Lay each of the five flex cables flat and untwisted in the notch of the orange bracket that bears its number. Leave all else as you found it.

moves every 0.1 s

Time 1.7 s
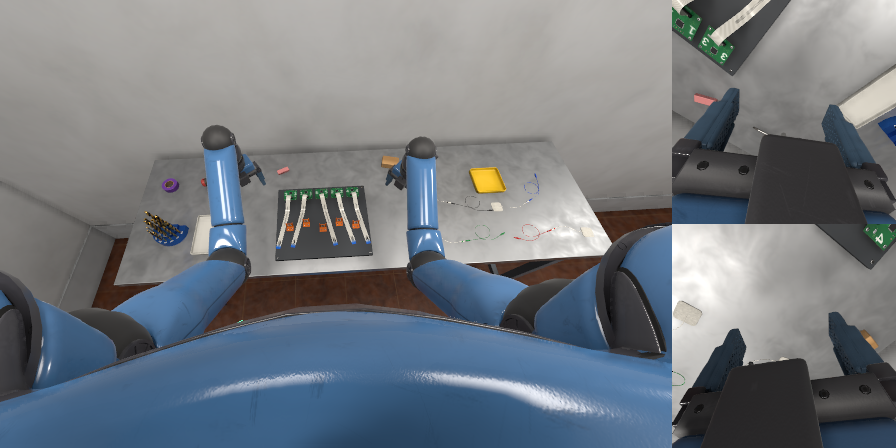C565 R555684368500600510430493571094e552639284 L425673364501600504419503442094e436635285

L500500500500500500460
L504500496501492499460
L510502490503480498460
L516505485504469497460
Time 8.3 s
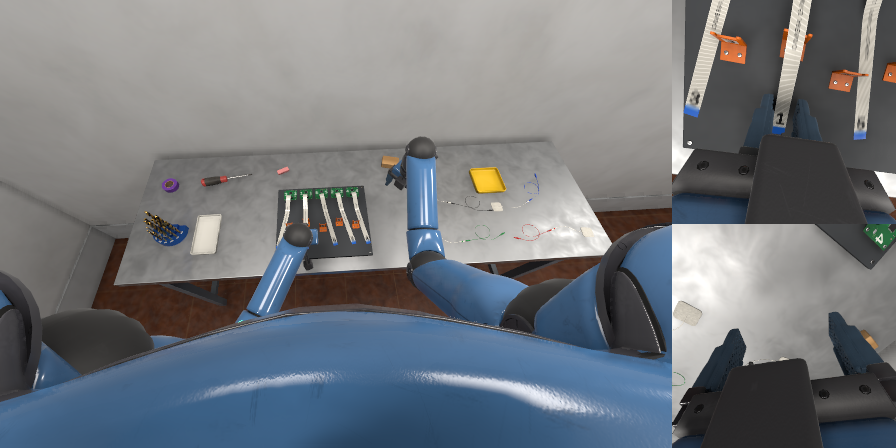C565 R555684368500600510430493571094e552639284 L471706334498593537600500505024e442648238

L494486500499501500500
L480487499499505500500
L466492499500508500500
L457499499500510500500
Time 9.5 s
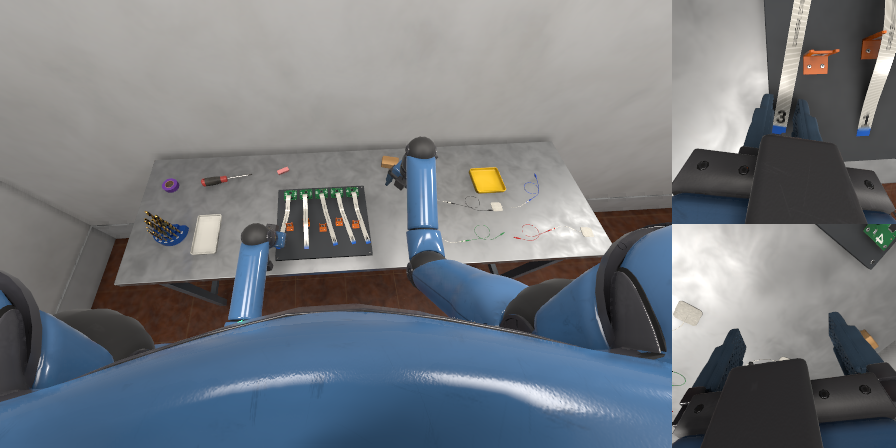C565 R555684368500600510430493571094e552639284 L446708334505593536599500485024e443648234

hold
L500502500500500500490
hold
L500501500
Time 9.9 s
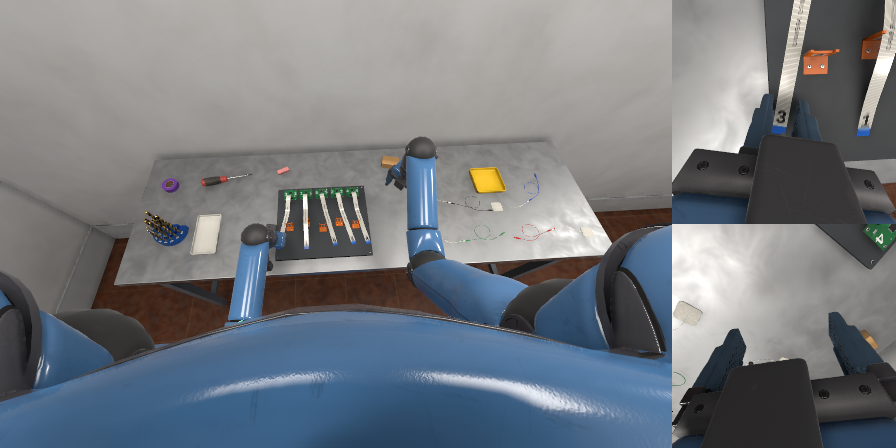C565 R555684368500600510430493571094e552639284 L446708334505593536599500485021e443648233

hold
hold
hold
L500496500
L500488500
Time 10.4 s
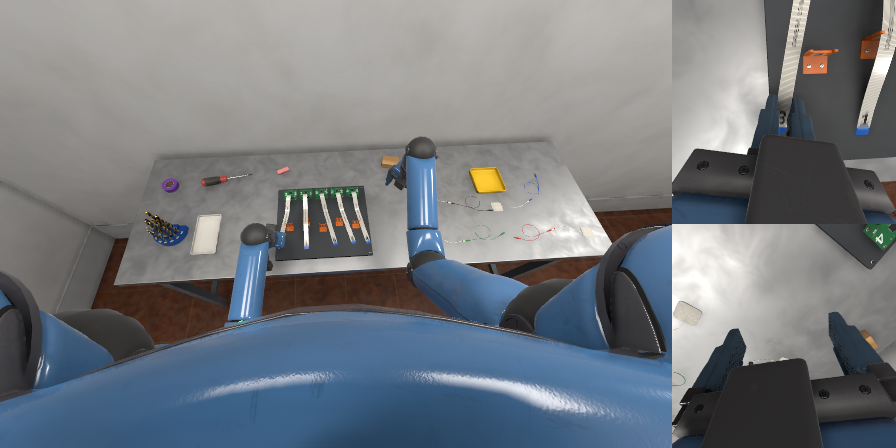C565 R555684368500600510430493571094e552639284 L446707333505593535599500485015e443648233

L500476499
L500465497
L500462496
L502468497500498500500
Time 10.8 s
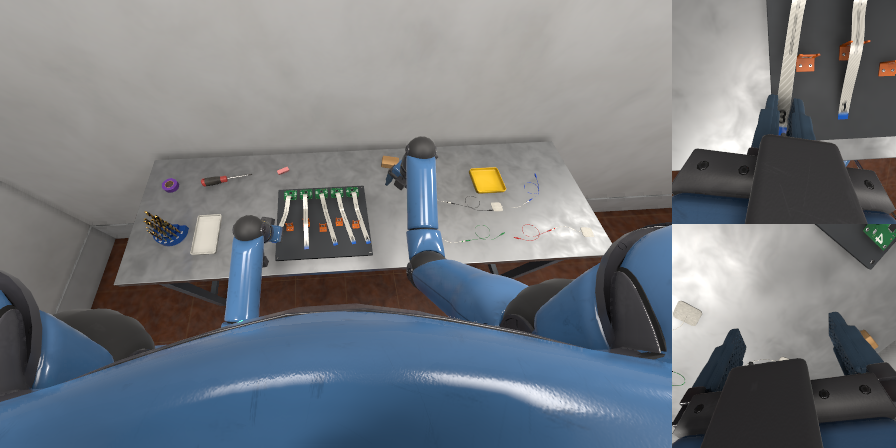C565 R555684368500600510430493571094e552639284 L446694332505593536599500485015e443648232

L508478498500495500500
L515489499500490500500
L519498499500488500500
L518506499500489500500
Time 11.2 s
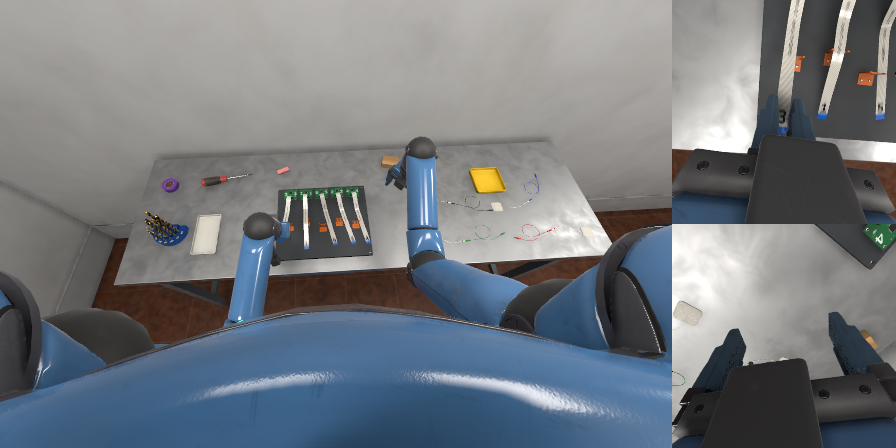C565 R555684368500600510430493571094e552639284 L453689332500593536600500500015e442648232

L513508499500492500500
hold
hold
L500500500500500499500
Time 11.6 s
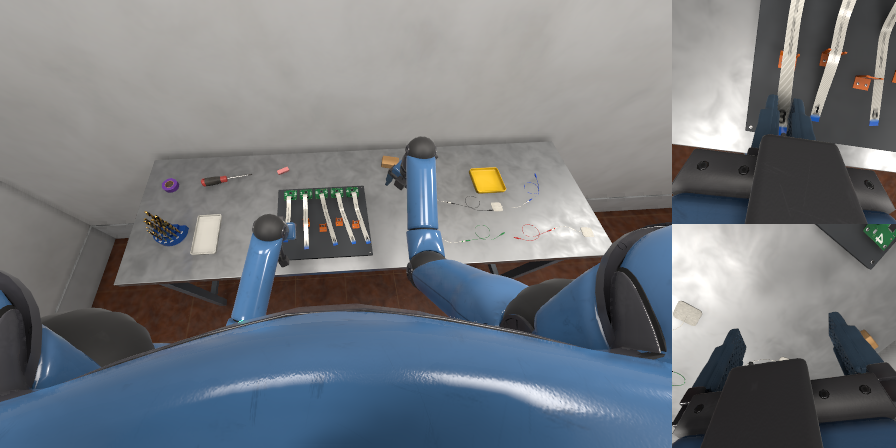C565 R555684368500600510430493571094e552639284 L455691332498593536600500505015e441648233

hold
hold
hold
L500510501
L500522502
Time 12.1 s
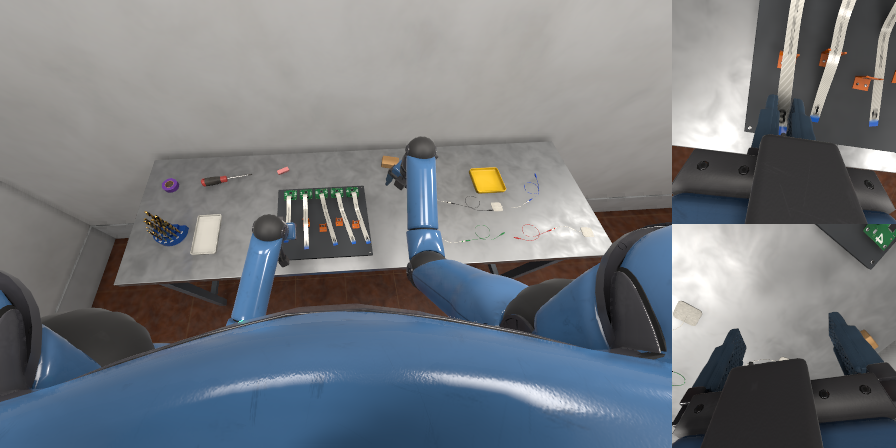C565 R555684368500600510430493571094e552639284 L455692332498593536600500505015e441648233

L500528502
L499528502
L499523502
L500517501500500500510
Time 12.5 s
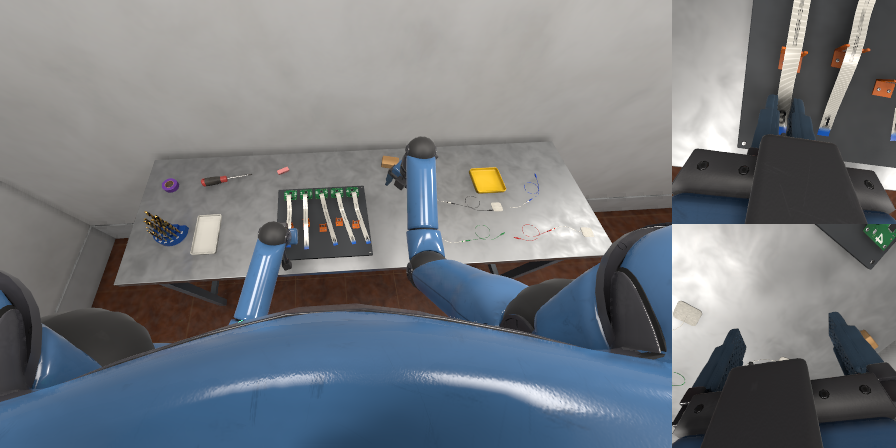C565 R555684368500600510430493571094e552639284 L455704333498593536600500505015e442648233

L500509501
hold
hold
hold
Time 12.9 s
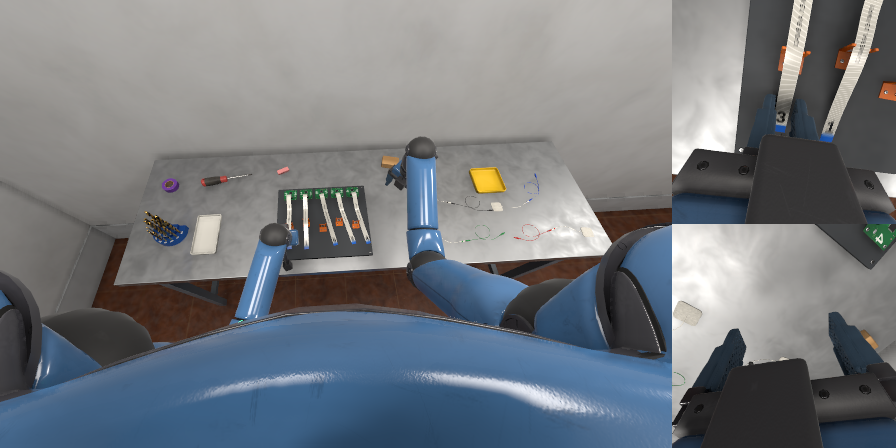C565 R555684368500600510430493571094e552639284 L455707333498593536600500505020e442648234

hold
hold
hold
hold
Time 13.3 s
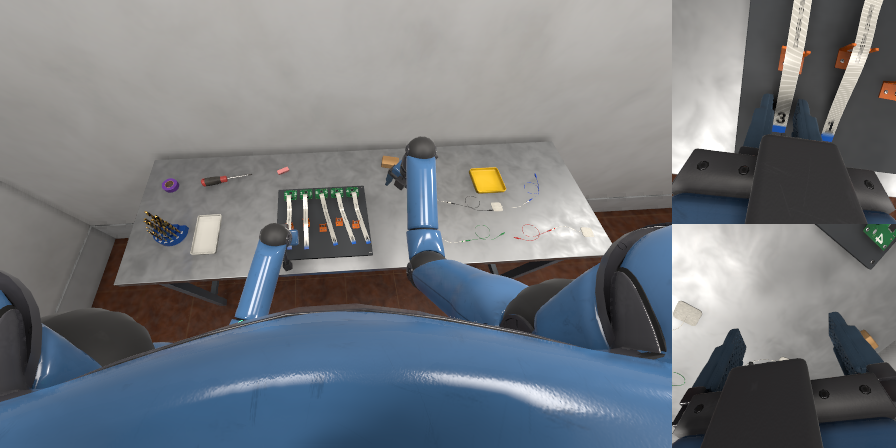C565 R555684368500600510430493571094e552639284 L455707333498593536600500505025e442648233

hold
hold
R489500493502511502460 L500491499
R477502486503523504460 L499481498500500500540
R469504481504531506460 L494471494500500500540
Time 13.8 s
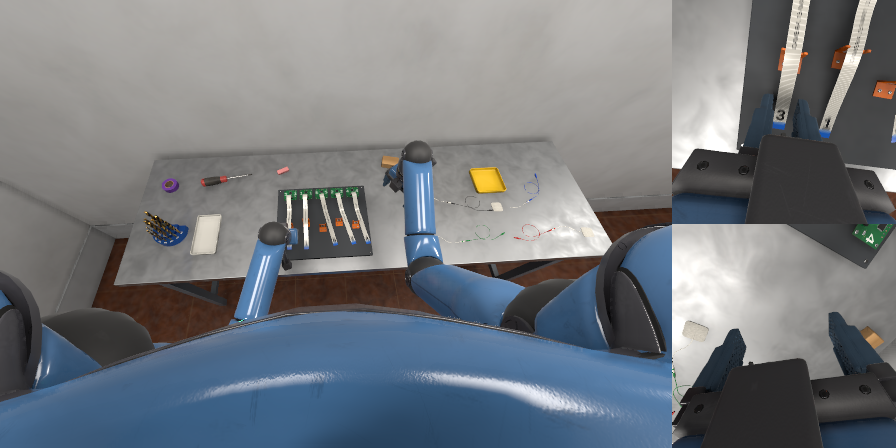C565 R550684365499599512443489582094e550641279 L455703333498593536600500505025e441648233

R464505478504537507500 L487465489500500500540
R459507475504541509460 L480465484500500500540
R457510474504543511460 L475468481500500500537
R457512473504543512471 L473474481
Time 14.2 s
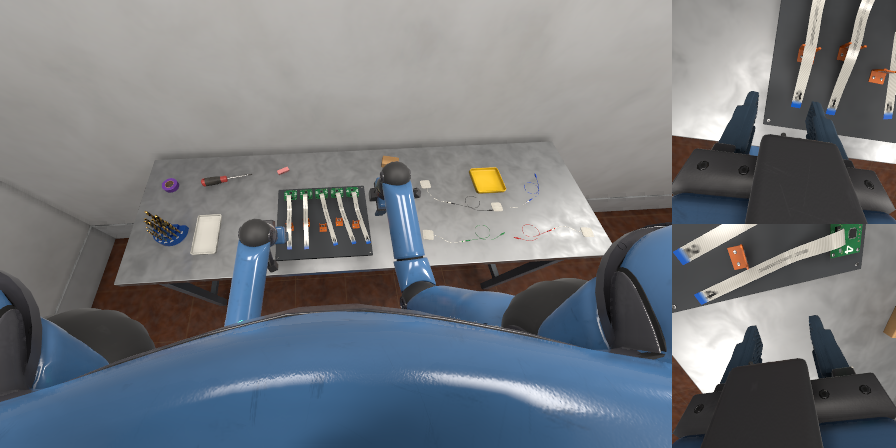C565 R532688355496598520502480598054e547646266 L447687326499593536600499505062e442647227

R457513474504543512500 L474480482
R458515475503543514500 L480486485
R459516475502542515500 L485491490
R460516475502540515500 L491495494
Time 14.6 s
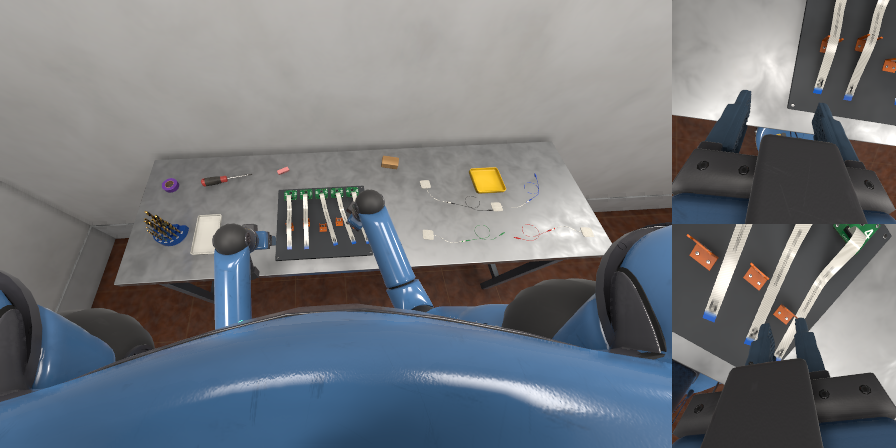C565 R516693345494596528558481579026e547648253 L439681320499593536600499505070e444646222

R461516477502537515500
R466515480501533514500
R471513483501528513500
R482509489501518509500
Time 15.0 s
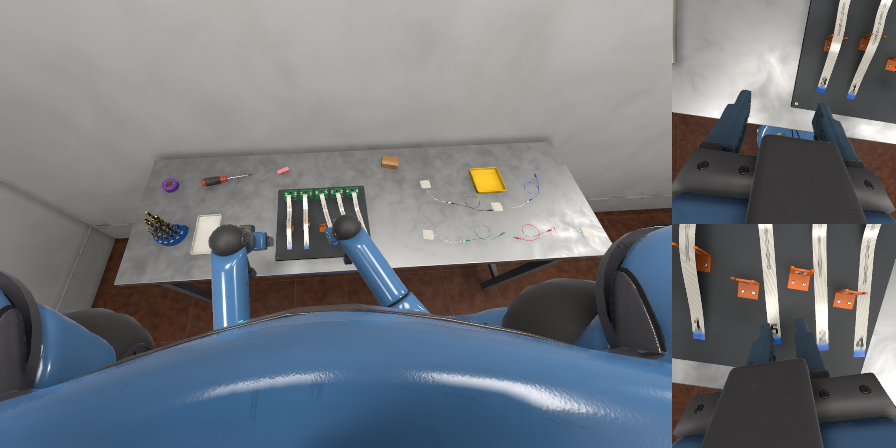C565 R499700336491593535593495537026e549648248 L437680319498593536600500505070e444646221

R493504495
hold
hold
hold
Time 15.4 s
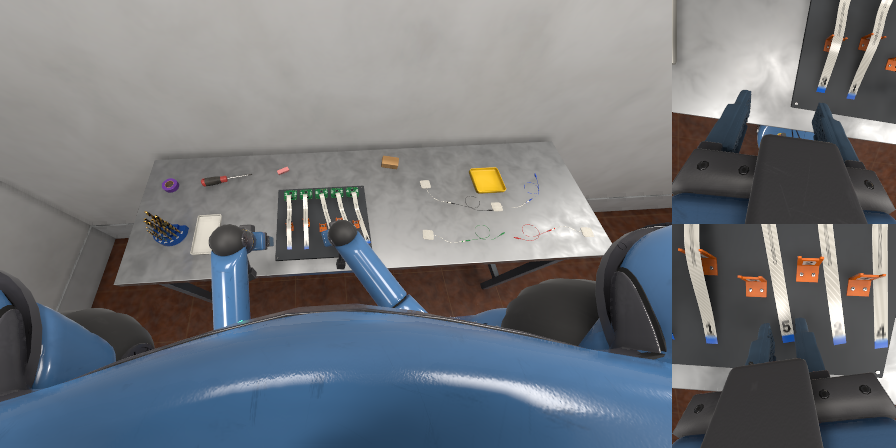C565 R496702333490592537596500527026e549648247 L437680319498593536600500505070e444646221

L500500500
R500502502
R499511507
R498518509
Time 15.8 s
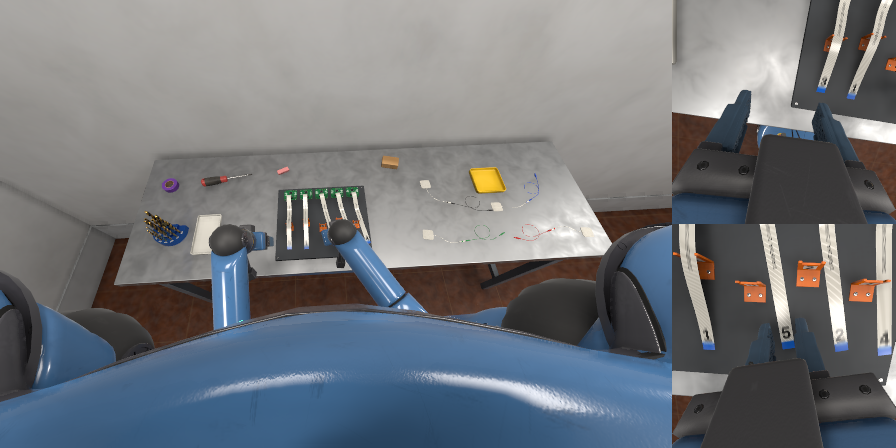C565 R496704335490592537596500527026e548648248 L437680320498593536600500505070e444646222

R499517506
R499511502
R500505500501501500500
hold
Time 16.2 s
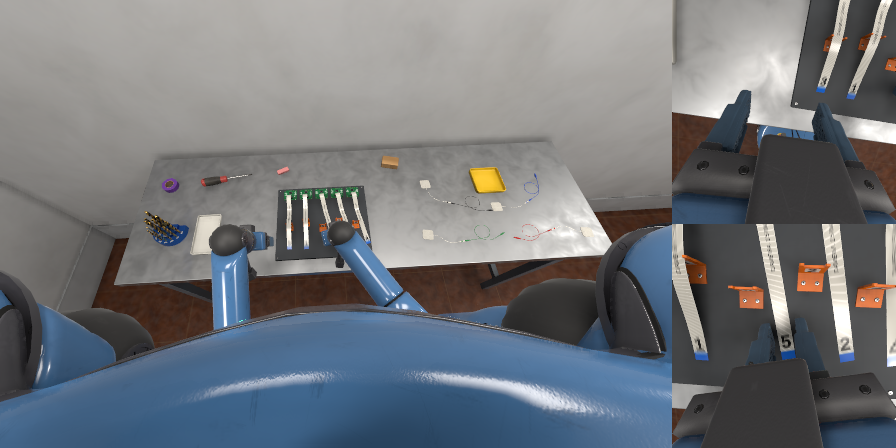C565 R495708337490592538596500526026e547648250 L437680320498593536600500505070e444646222

R500503500500500500500
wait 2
R500502500
R500501500500500500489
hold
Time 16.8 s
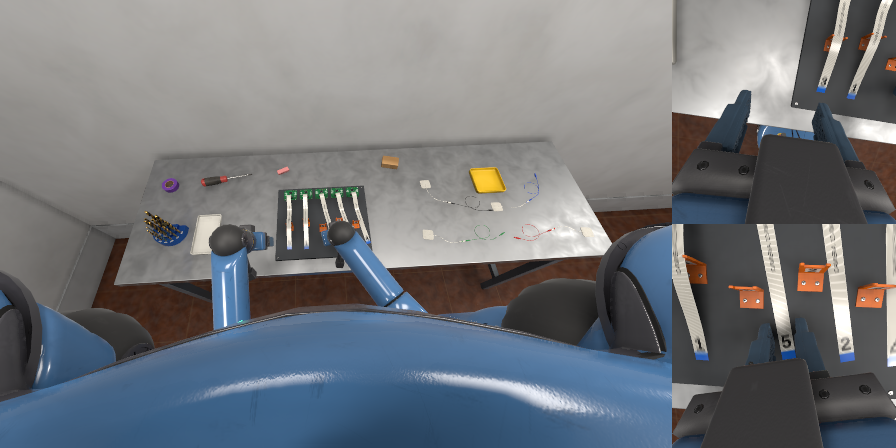C565 R496708337490592537596500527026e547648250 L437680320498593536600500505070e444646221

hold
hold
hold
hold
R500499500
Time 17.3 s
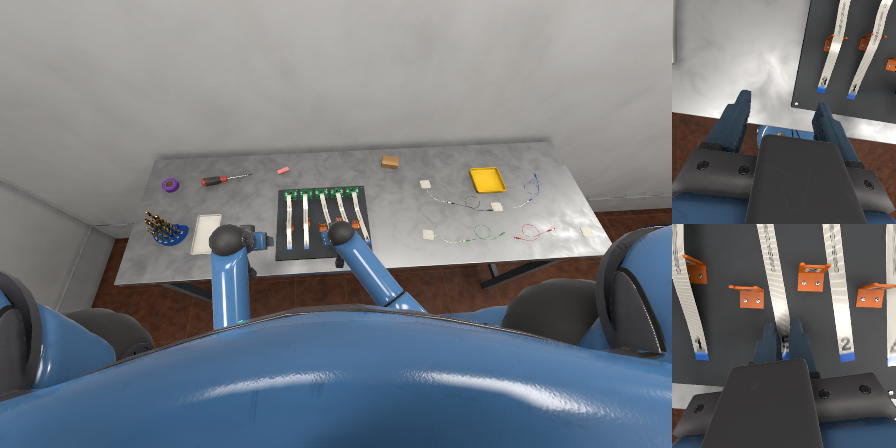C565 R496708337490592538596500527015e547648250 L437680320498593536600500505070e444646222

R500493500
R500483499
R501472497
R501466496
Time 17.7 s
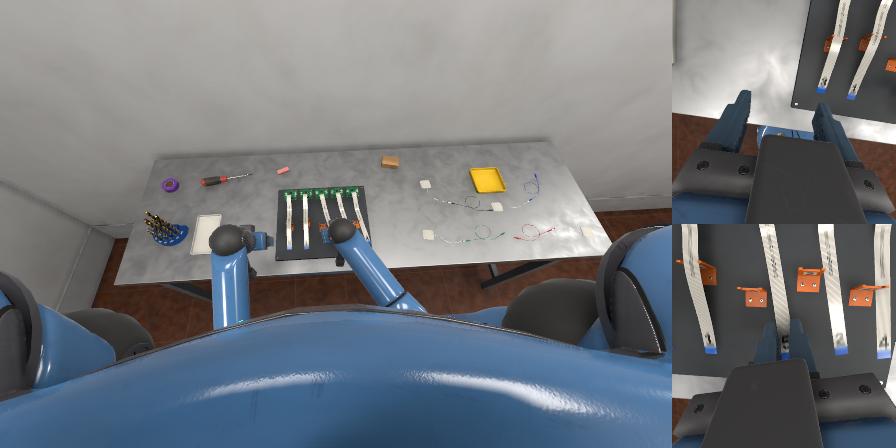C565 R496703336490592537596500527015e548648248 L437680319498593536600500505070e444646221

R499468496499501500500
R496475497499503500500
R488485497500508500500
R481494497501512500500
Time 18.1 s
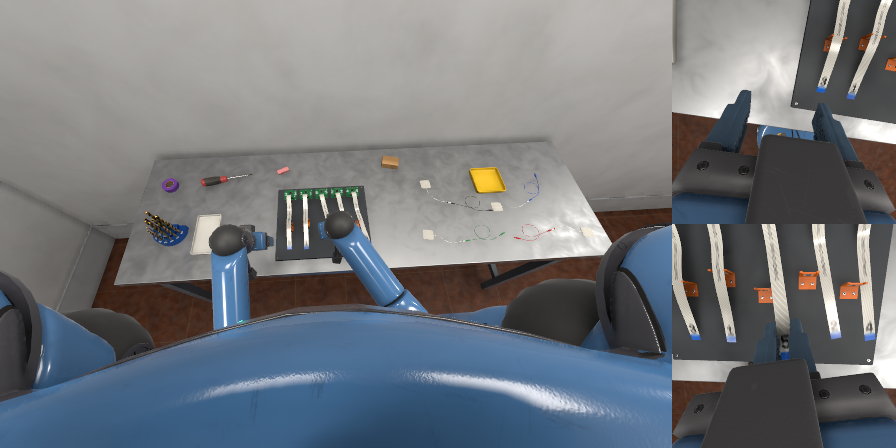C565 R493690334492592538598500521015e547648250 L437680319498593536600500505070e444646221

R480502496501512500500
R483507497500510500500
R491506498500506500500
hold
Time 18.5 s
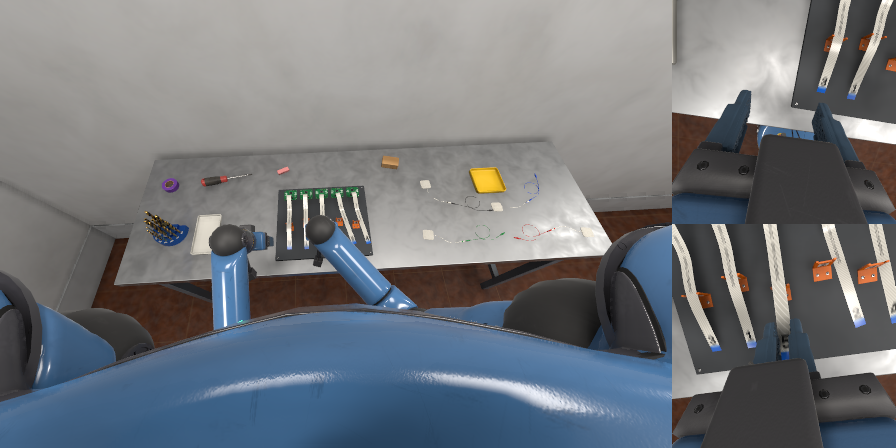C565 R487692333498592539600500506015e543647253 L437680319498593536600500505070e444646221

hold
hold
R500510501
R500520502
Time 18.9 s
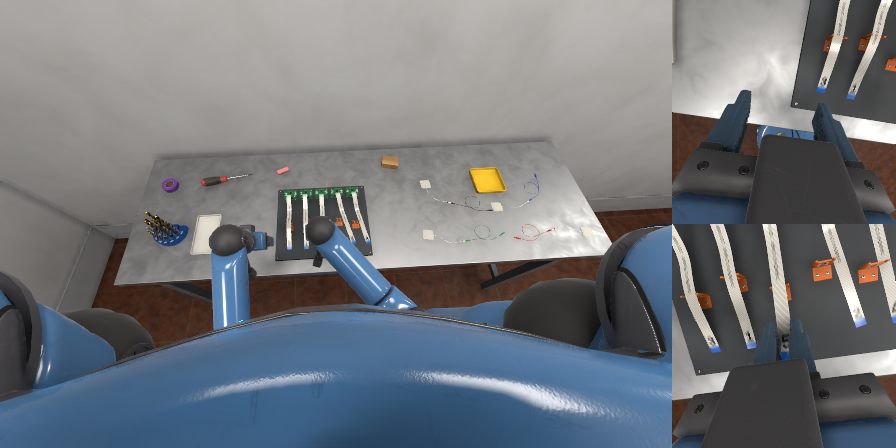C565 R486694333497592539600500506015e543647253 L437680319498593536600500505070e444646221

R500525502
R500524502
R500521502
R500516502500500500510
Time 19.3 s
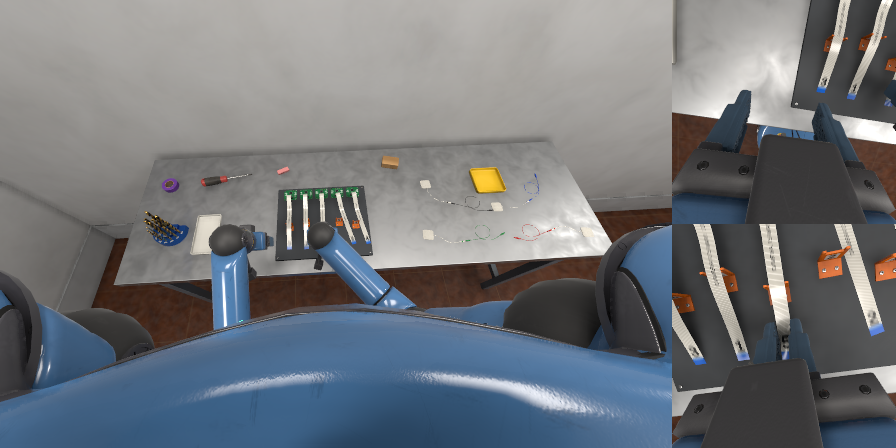C565 R487703334498592539600500506015e543647253 L437680319498593536600500505070e444646221

R500508501
hold
R500500500
hold
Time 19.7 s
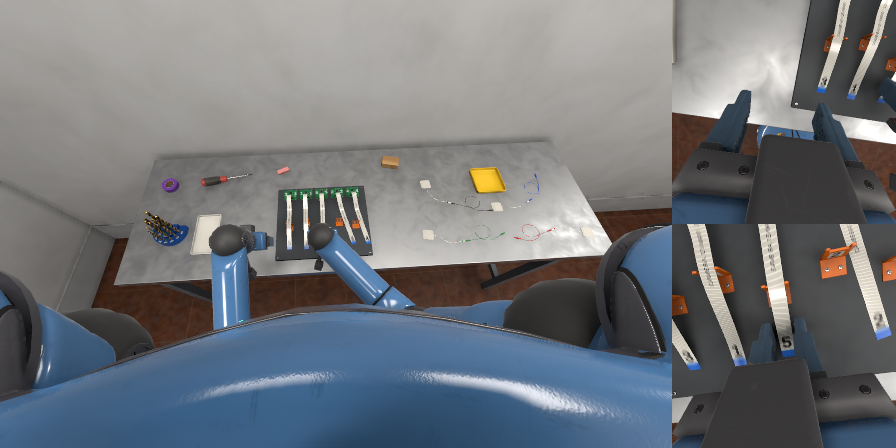C565 R486707335498592539600500506025e543647254 L437680319498593536600500505070e444646221

hold
hold
hold
hold
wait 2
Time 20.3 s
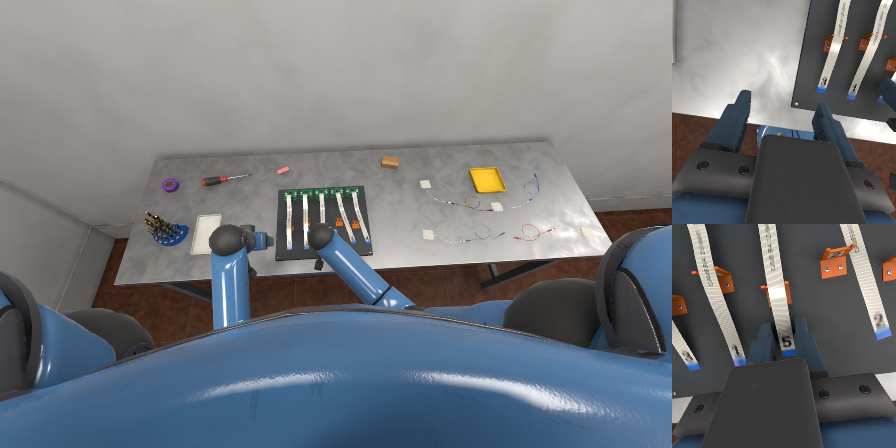C565 R486707335498592539600500506025e542647254 L437680319498593536600500505070e444646221

R502492500
R507485501500498500500
R521486503499494500500
R536492504499491500500
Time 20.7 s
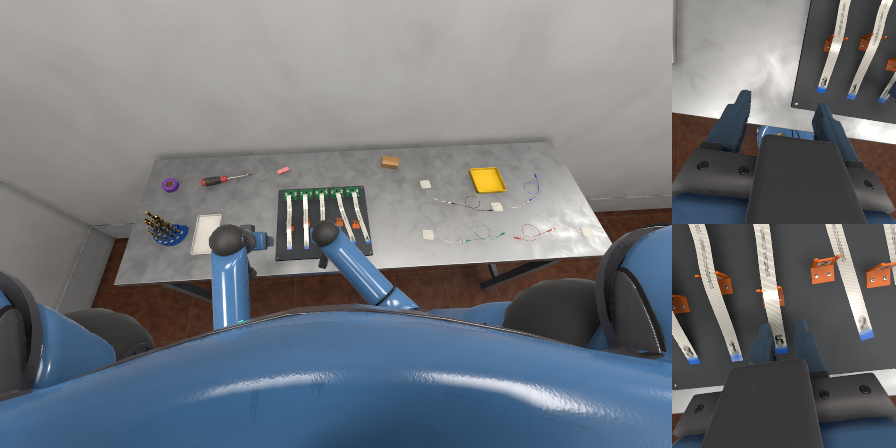C565 R491702335496592538599500510025e545648252 L437680319498593536600500505070e444646221

R546499505499488500500
R547505505499487500500
R536511504499490499500
R522515503500494499500
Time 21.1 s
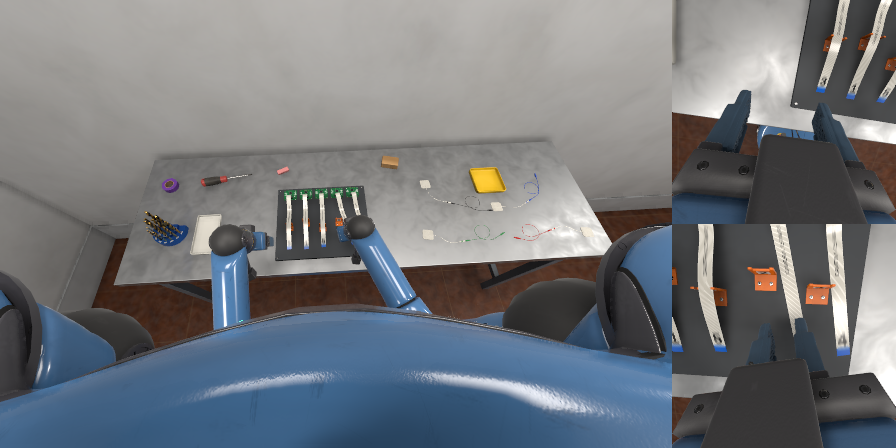C565 R509704337489593536596501527025e550648245 L437680320498593536600500505070e444646221

R510515501
R503512500
R500507500
hold
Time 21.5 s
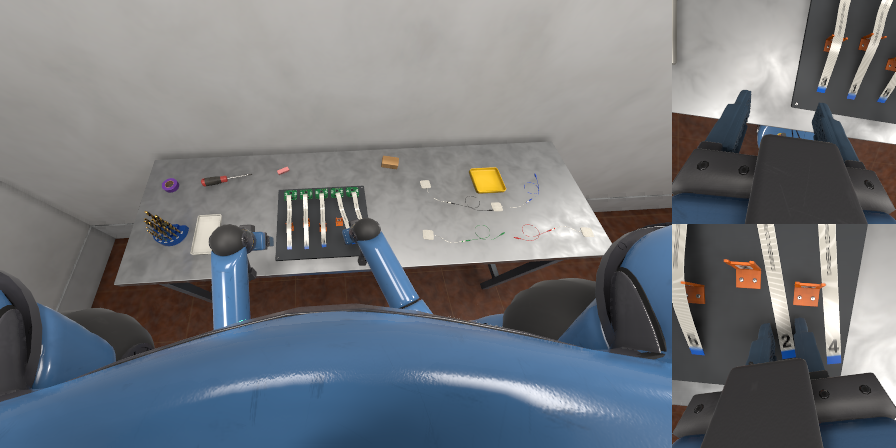C565 R512708338489593536596500530025e551648244 L437680319498593536600500505070e444646221

hold
hold
R500502500500500500490
hold
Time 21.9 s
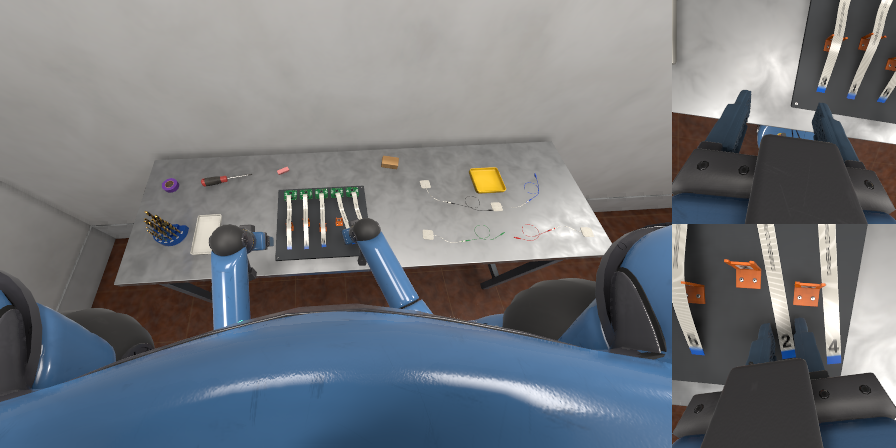C565 R512708338489593536596500530025e551648244 L437680320498593536600500505070e444646221

hold
hold
hold
hold
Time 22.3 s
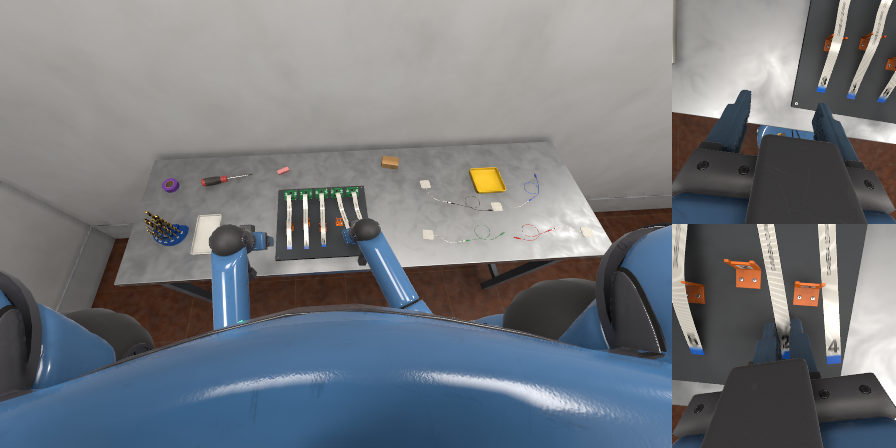C565 R512708338489593536596500530016e551648244 L437680320498593536600500505070e444646222

R500500500
R500492500
R500480500
R501467498
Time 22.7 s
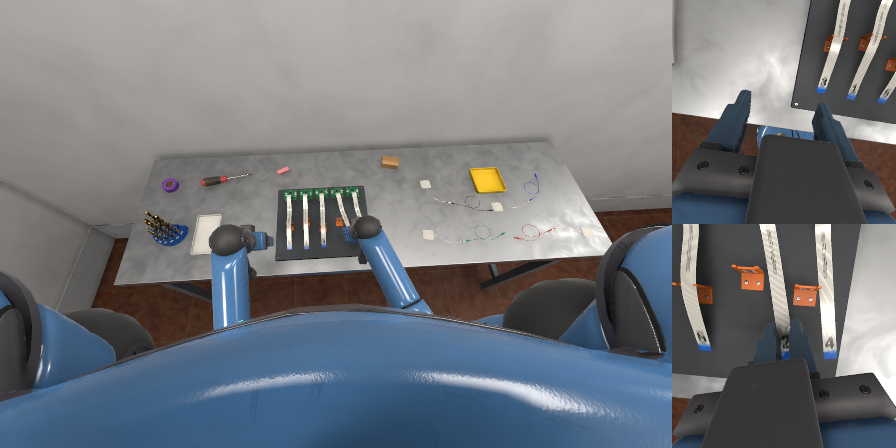C565 R512702337489593536596500530015e551648243 L437680319498593536600500505070e444646221

R501460496499500500500
R499463496499501500500
R495471497500504500500
R486482496500509500500
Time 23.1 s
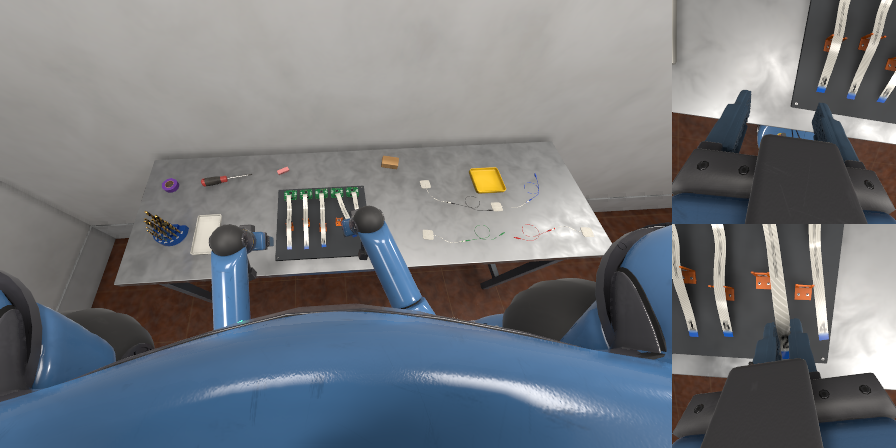C565 R511688336490593536597500525015e551648244 L437680320498593536600500505070e444646221

R479492495500513500500
R478502496500514500500
R482508497500512500500
R490507498500507500500
